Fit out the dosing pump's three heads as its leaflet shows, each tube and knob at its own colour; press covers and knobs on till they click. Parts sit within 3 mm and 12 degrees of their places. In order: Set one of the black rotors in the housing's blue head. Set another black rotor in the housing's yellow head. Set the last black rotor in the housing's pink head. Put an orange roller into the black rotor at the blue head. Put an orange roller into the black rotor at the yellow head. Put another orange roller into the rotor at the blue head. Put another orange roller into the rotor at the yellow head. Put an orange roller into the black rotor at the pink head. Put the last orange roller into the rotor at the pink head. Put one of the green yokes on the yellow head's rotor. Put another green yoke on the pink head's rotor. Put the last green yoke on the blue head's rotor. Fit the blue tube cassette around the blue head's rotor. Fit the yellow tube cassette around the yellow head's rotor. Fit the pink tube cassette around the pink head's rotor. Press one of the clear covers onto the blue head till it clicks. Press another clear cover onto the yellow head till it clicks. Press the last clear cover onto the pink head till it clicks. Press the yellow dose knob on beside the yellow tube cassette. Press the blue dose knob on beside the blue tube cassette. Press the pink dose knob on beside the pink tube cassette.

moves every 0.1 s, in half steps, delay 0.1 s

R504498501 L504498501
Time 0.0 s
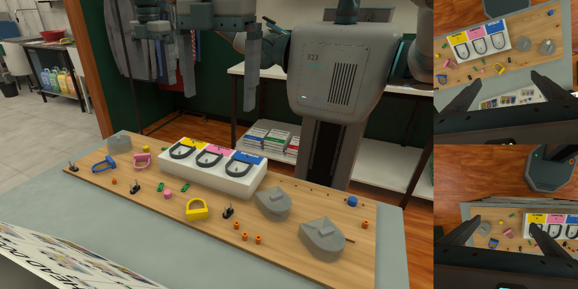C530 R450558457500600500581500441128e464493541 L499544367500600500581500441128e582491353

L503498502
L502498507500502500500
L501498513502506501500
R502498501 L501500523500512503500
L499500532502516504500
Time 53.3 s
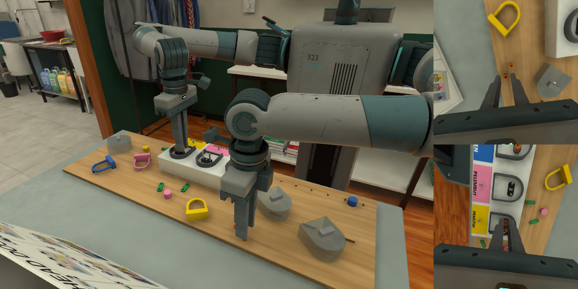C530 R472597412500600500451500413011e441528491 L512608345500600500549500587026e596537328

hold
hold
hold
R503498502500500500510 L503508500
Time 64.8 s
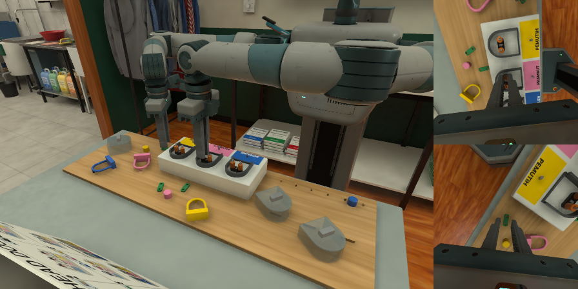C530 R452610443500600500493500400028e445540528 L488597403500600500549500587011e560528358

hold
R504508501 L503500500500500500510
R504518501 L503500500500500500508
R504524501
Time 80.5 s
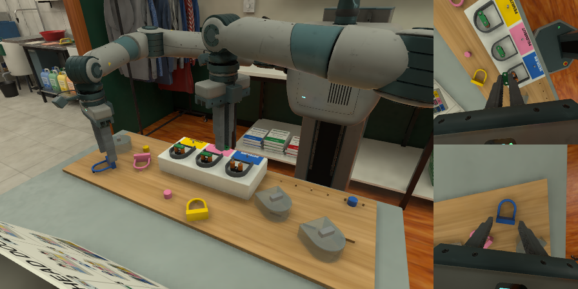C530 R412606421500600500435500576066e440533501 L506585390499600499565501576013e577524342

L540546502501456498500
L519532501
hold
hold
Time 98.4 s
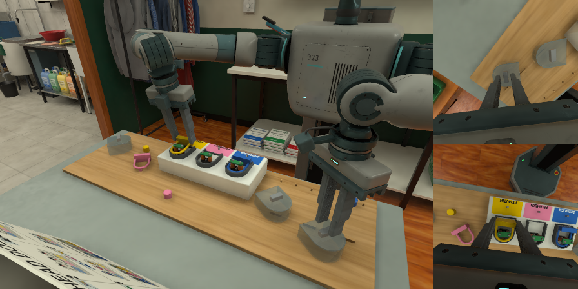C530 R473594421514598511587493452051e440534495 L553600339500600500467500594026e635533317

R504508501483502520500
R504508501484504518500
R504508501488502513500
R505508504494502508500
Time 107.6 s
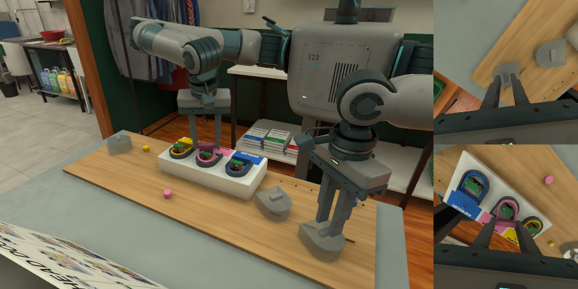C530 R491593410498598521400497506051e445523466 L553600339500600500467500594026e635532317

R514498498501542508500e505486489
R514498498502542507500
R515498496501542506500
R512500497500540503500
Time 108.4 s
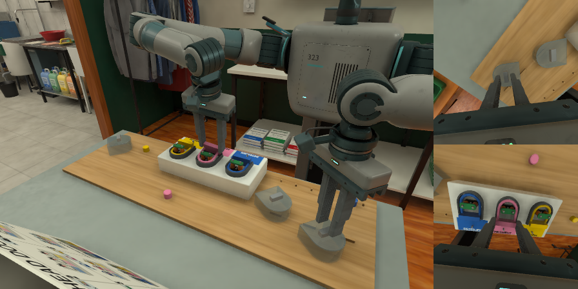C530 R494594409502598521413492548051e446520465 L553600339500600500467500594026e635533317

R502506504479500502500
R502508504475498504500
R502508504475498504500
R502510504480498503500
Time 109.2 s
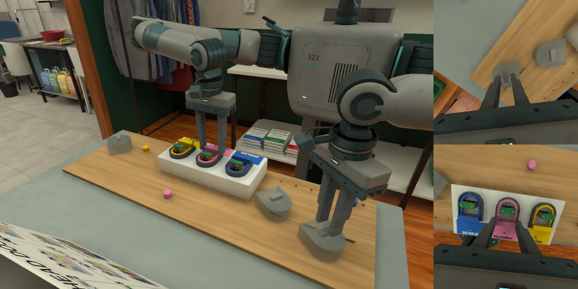C530 R494597409500600501413500549051e443523476 L553600339500600500467500594026e635533317

R502498501
hold
hold
hold
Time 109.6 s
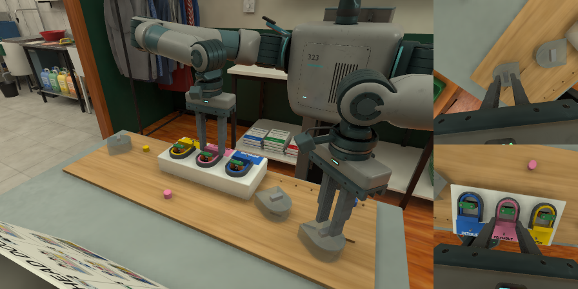C530 R494597409500600500413500549051e443524477 L553600339500600500467500594026e635533317

hold
hold
R502498501499500502510 L502508501500498500500
R502498501499500502507 L503518502
L503526502
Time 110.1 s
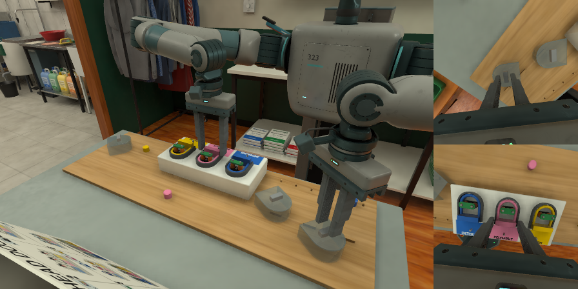C530 R494597409500600500413500549061e443524477 L553601339500600500467500594026e635533317

R502496501 L502524501
R502478501 L502516501
R496456505500498500500 L500506503500500500474
R472432514499490502500
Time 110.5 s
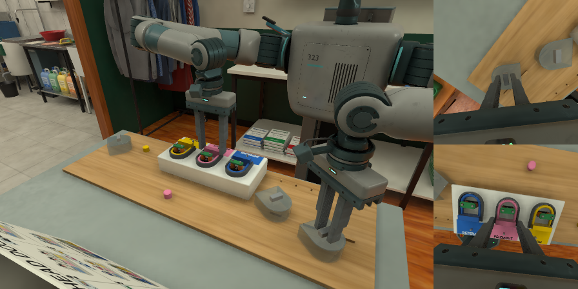C530 R494596409500600500413500549058e443523477 L553605339500600500466500594026e635535317

R442420529500482500500
R405430545500472500497 L502498501
R380450556500464500500e492510608 L500494503
R364474564502458501489e494526610 L495478506499502502500
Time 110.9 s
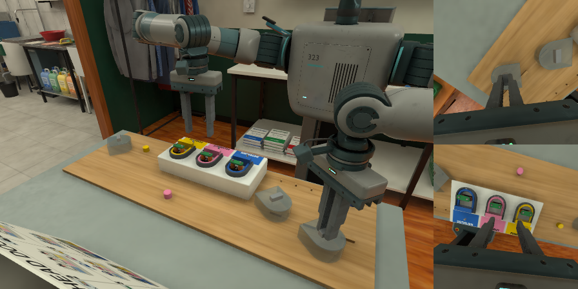C530 R480583416500600499406500535055e442521492 L553605340500600500466500594012e635535317

R358490565500458503482e499530603 L489456515499506502500
R357504566500458503500e502536596 L475424534500516500500
R359512568500458503491e505538585 L460398555500526500500
R360520566502456501500e506538574 L444380573500534500500
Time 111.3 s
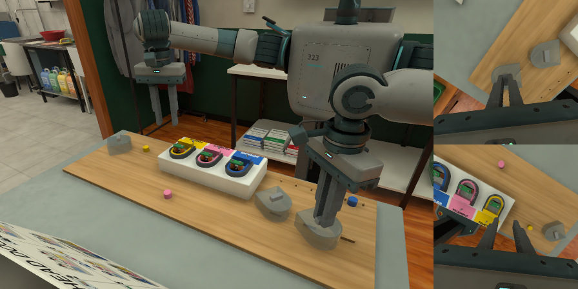C530 R458582425500600499401500513028e442525507 L550596343500600500472500596012e633532318

R360528566502456501500e508530560 L436374584500538500500
R360534563500458503500 L431378591501542498500
R363542561500460503500 L429382597501544498500
R370548559501462506500 L424392603500548500500
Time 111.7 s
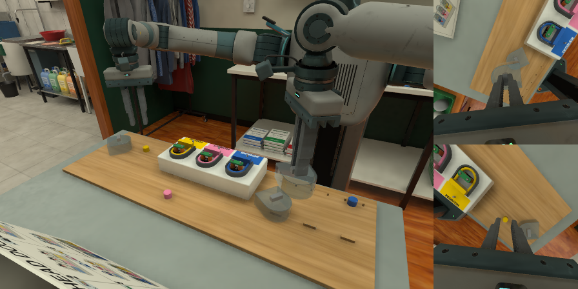C530 R433587437501600499401501487028e443531520 L538575358500600500495500600012e618519323

R382556553502464504497 L419404607500550500500
R412556539500472503497 L414428613500554500500
R444550526500482503500 L413460615502554501500
R473532513 L422520604500550503500
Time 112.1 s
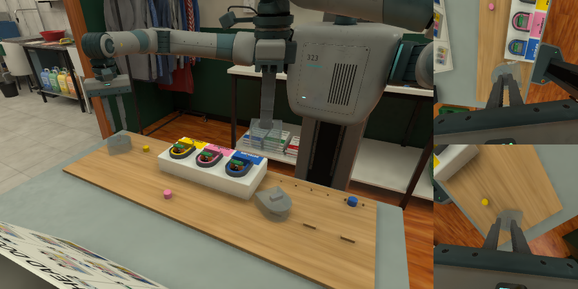C530 R414596445501600500405501467025e444536524 L523559377501600500526500596012e598509333

L436574584500540503500e416540540
L460618555500526503500
L480632530502514501500
L495614514502506501500
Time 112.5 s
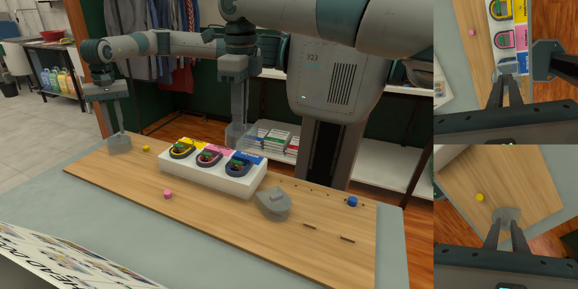C530 R411600446500600500406500465025e444537525 L512572390501600499547500588012e581513342

L501582506
L503544502
hold
L503502500
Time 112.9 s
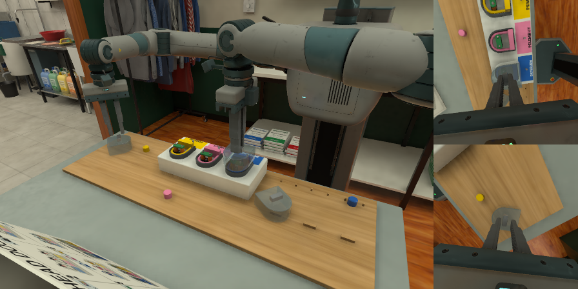C530 R411600446500600500406500465025e444537525 L511586392500600500549500587012e579523341

hold
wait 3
L506498499
hold
hold
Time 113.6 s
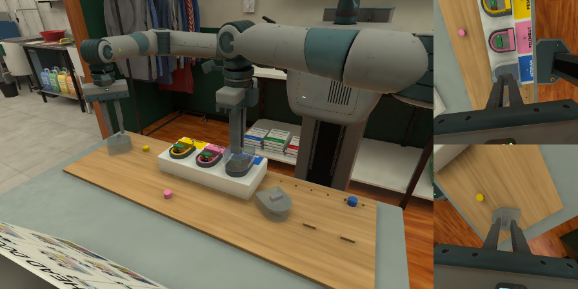C530 R411600446500600500406500465025e444537525 L511587391500600500549500587012e579523340

hold
hold
L502498501498502499500
L499500502495502494500
L496502502493502490500
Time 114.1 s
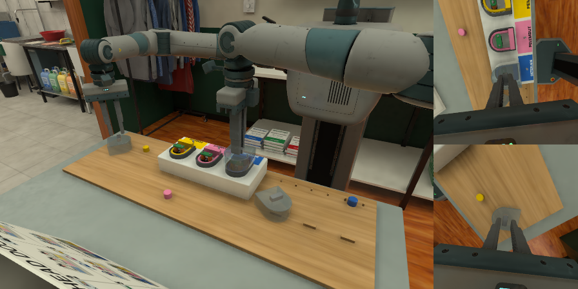C530 R411600446500600500406500465025e444537525 L511587391500600500549500587012e579523340

L495504504493500490500
L498506503
L503504500
L510502497
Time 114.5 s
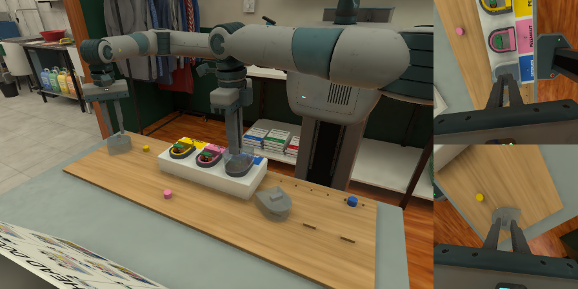C530 R411600446500600500406500465025e444537525 L510588392506600496549500587012e575523344

L510502497502500504500
L508504499504500508500
L507506500506500509500
L506508499506500509500
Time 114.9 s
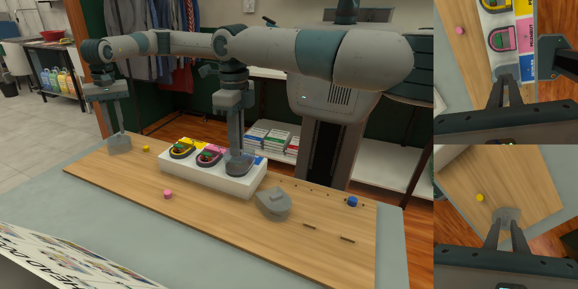C530 R411600446500600500406500465025e444537525 L511589391503600498549501587012e578524341

L504510501
L503510500
L503512502
L502512501
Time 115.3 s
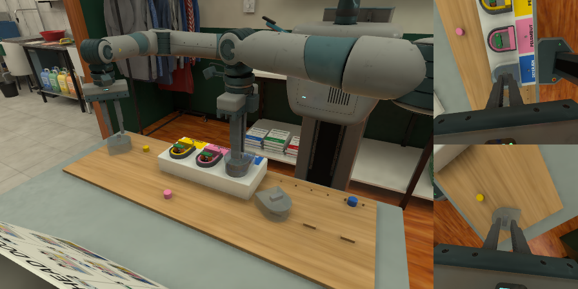C530 R411599446500600500406500465025e444537525 L511591391500600500549500587012e579526340

L503512500
L503514500
L503520500
L503524500
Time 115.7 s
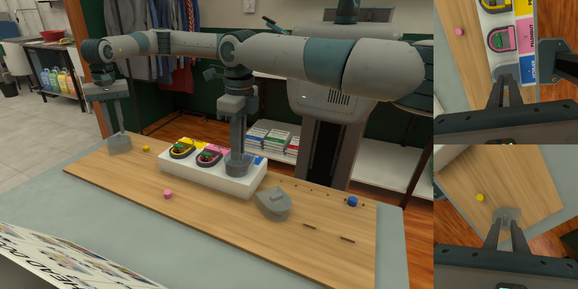C530 R411599446499600500406499465025e444537525 L511591391500600500549501587012e579526340

L503528500
L503532500
L503500500
hold
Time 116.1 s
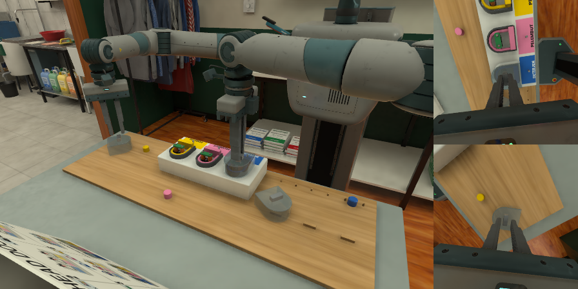C530 R411599446499600500406499465025e444537525 L511591391500600499549501587012e579526340

hold
hold
hold
hold
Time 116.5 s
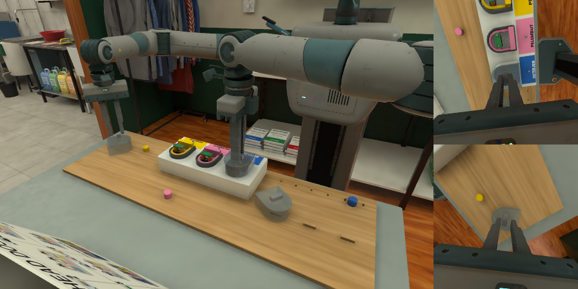C530 R411600446500600500406500465025e444537525 L511591391500600500549500587012e579526340

L503498500
L503496500
L503494500
L503492500
hold
hold
L504498501
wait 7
R504508501 L503498500500500500510
R507518500 L503498500500500500507
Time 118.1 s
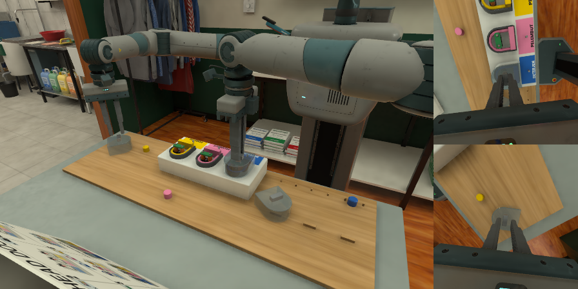C530 R411600446500600500406500465025e444537525 L511591391500600500549500587012e579526340

R507526500
R506526499 L503494502
R503518500 L504474501
R502508501500500500475 L508452496500496500500
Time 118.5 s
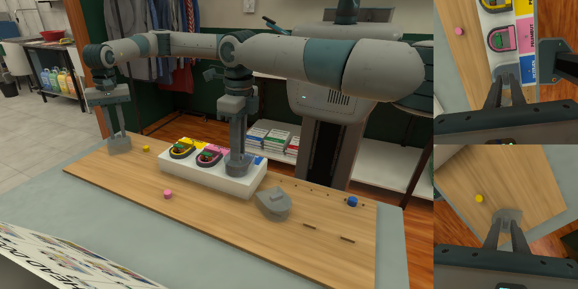C530 R412604446500600500406500465025e444538525 L512591391500600500549500587019e579526340

L523440475500476500500
L543450452500452500506
L566486427502424501500
R504494498500502500500 L580524407502406501500
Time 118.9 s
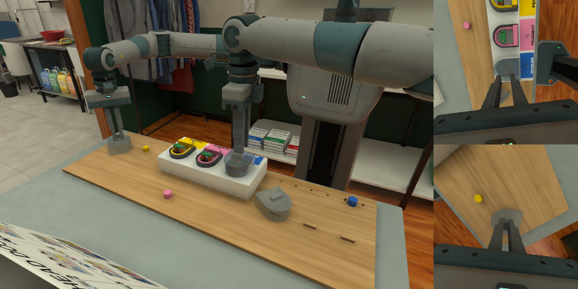C530 R412605446500600500406500465012e444538525 L515583388500600499538500593025e583521338

R508480496500506500500 L585562404500400500500
R515460493500514500500 L581580410500406500500
R533432485500536500500 L561580433500428500500
R553408475500560500500 L541564458500454500500
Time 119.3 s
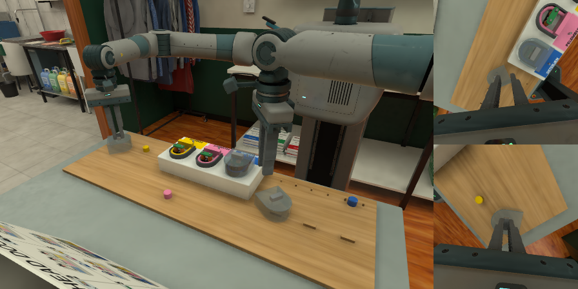C530 R412602445500600500405500469012e444538525 L528591371499600500481500598025e601524327

R572392463500582500500 L521540481501478498500
R581388457500594500500e494456461
R587390455501600498500e495450456 L504504498498498499500
R589396453501602498500
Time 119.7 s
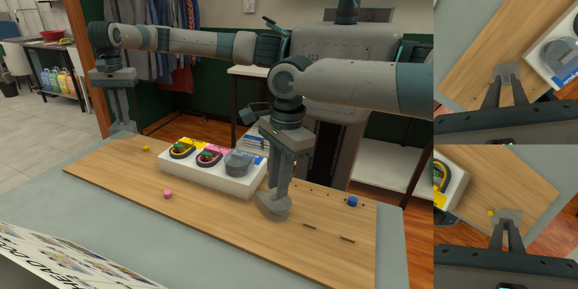C530 R423585440499600500401499512012e444533522 L533600366500600501461499592025e607530324

R590404455500604497500
R589412453498604499500
R590422455500604500500
R589432453501604498500e503446442
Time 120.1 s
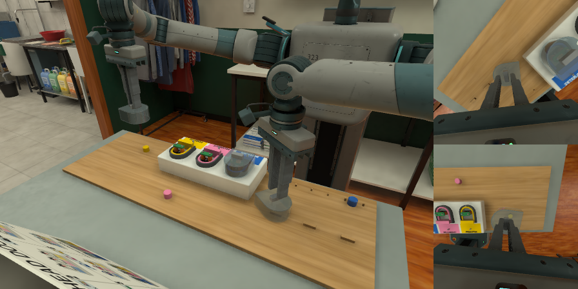C530 R438568432499600500427500568012e443524514 L533600366500600500461500592025e607529324

R589444453501604498500
R587458455500604497500
R589484456498604499500
R586512457498602499500 L503498502
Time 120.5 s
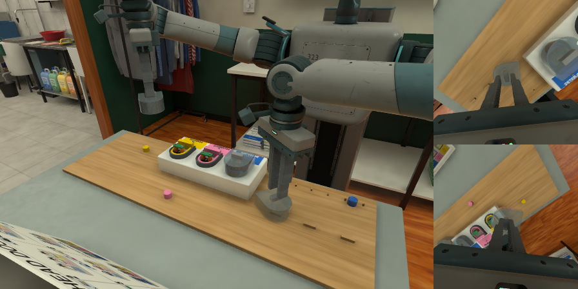C530 R455558422500600500489500599012e444514502 L533600366500600500461500592025e607529324

R578556461500590500500e500492456
R565594466500576500500e496510462
R544618477500552497500e492530474
R527620487498530499500
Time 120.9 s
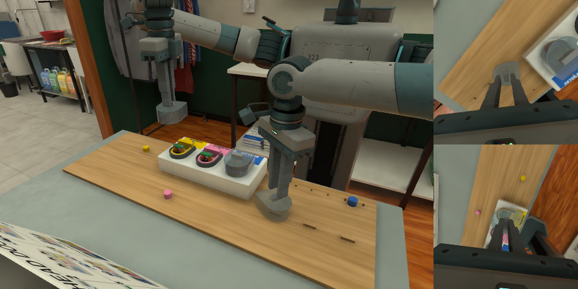C530 R467566416499600500537500593012e444512496 L533600366500600500461500592025e607529324

R512598497
R507568500
R504534501
hold
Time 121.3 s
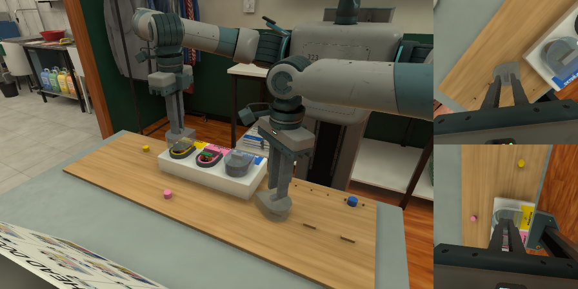C530 R470584415500600500549500587012e442519495 L533600366500600500461500592025e607529324

R503500500500500500500
R502498501
hold
hold
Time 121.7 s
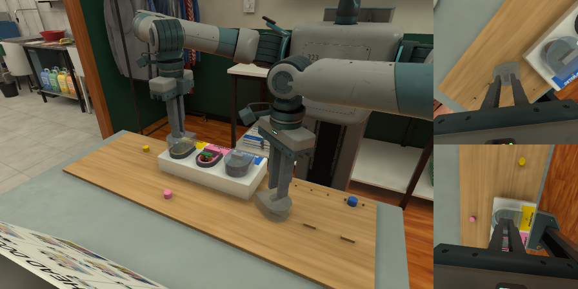C530 R470586415500600500549500587012e442520495 L533600366500600500461500592025e607529324

hold
R504498501500500503500
R507500498505500506500
R508502496507500510500
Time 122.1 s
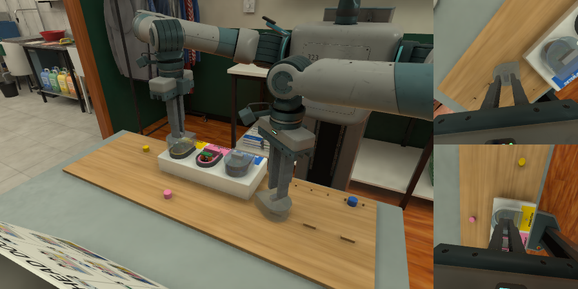C530 R470586415499600501549500587012e442520494 L533600366500600500461500592025e607529324

R509504494507500510500
R507506498
R503506502
R499504504
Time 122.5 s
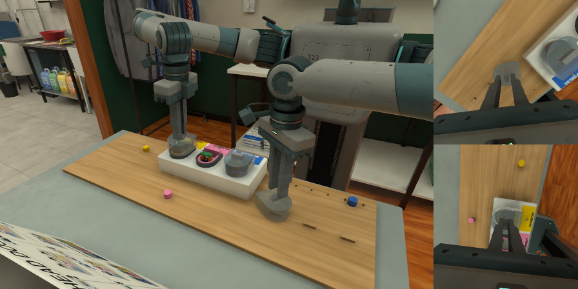C530 R471588414494600504549499587012e443519490 L533600366500600500461500592025e607529324

R496502505498500499500
R498502503496500495500
R499504502494500491500
R500508503494500491500
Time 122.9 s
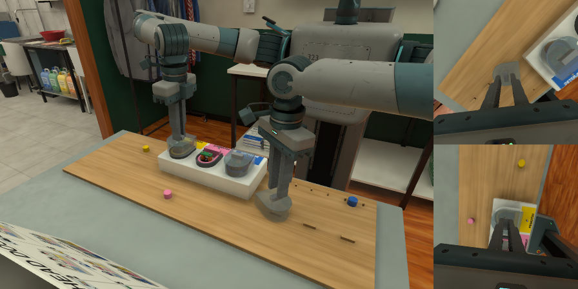C530 R470589414497600502549500587012e442520493 L533600366500600500461500592025e607529324

R502510501
R503510502
R504510501
R503510500
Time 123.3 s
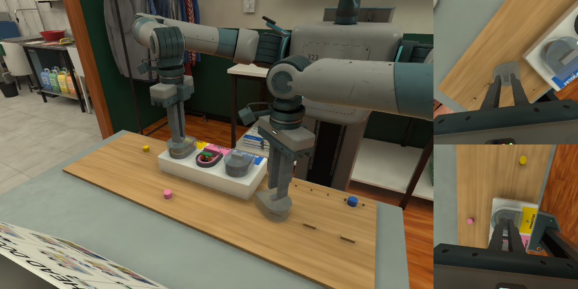C530 R470591415500600501549500587012e442522494 L533600366500600500461500592025e607529324

R503512500
R503516500
R503520500
R502524501
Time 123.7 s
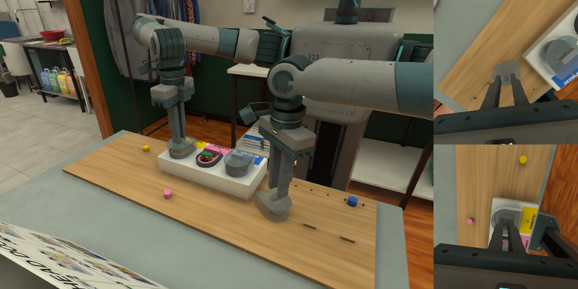C530 R470591415499600500549500587012e442523494 L534600366500600500461500592025e607529324

R502528501
R501500498
hold
R503500500500500500500
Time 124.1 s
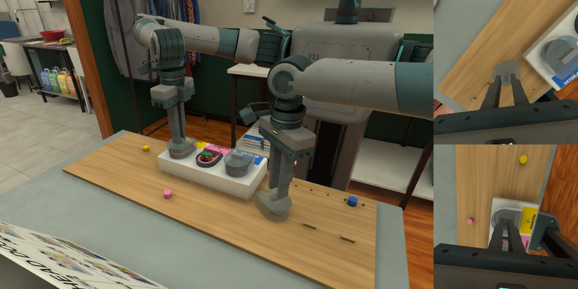C530 R470591415500600500549500587012e442523494 L533600366500600500461500592025e607529324

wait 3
R503498500
hold
R503496500
R503494500
R503492500
hold
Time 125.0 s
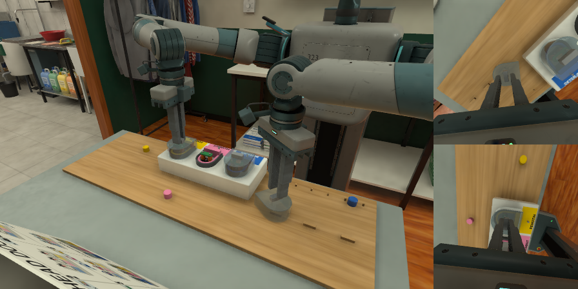C530 R470591415500600500549500587012e442523494 L533600366500600500461500592025e607529324

hold
R504498501
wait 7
R503498500500500500510 L502510501
R503498500500500500507 L502520501
L502528501
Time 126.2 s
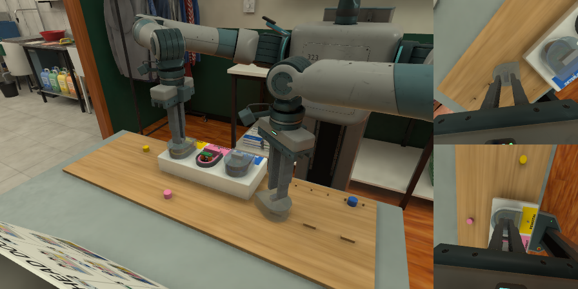C530 R470591415500600500549500587021e442523494 L533601366500600500461500592025e607529324

R502494501 L502526501
R500478503
R495460506 L502506501500498500475
R473458523500494500500
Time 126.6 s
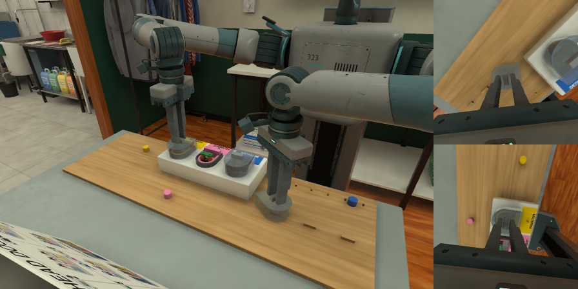C530 R470589415500600500549500587019e442523495 L533605366500600500461500592022e606532324

R447470545500488500509 L504500501
R419498567500482500500
R401526581500478500515 L504496501
R396550588500476500500e507546602 L502480501
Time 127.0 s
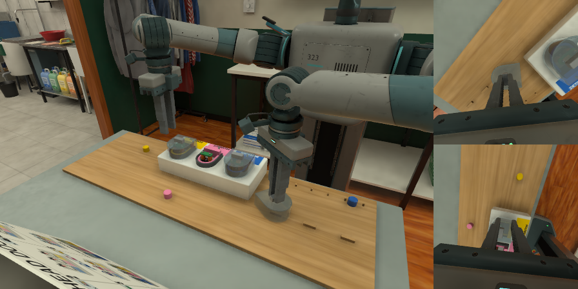C530 R459586423500600500542500591036e442524504 L533605366500600500461500592012e606532324

R397564586500478500500e511544593 L500456503500502500500
R408576579500480503500 L494418508500506500500
R419584567500482503500 L487388515500510500500
R443576547500486503500 L474366525500518500500
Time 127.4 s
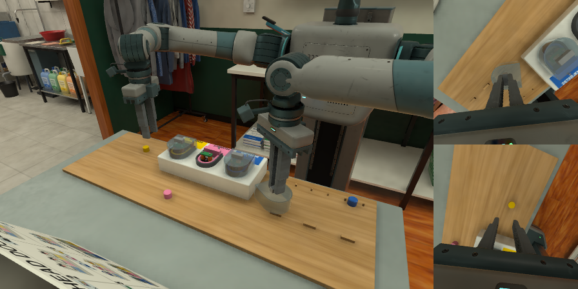C530 R440600438501600500528500596036e444534524 L532593367500600500463500593012e606526325

R466560530 L460360538500526500500
R488536513 L449364549500534500500
L440370558500540500500
L429380567502548501500
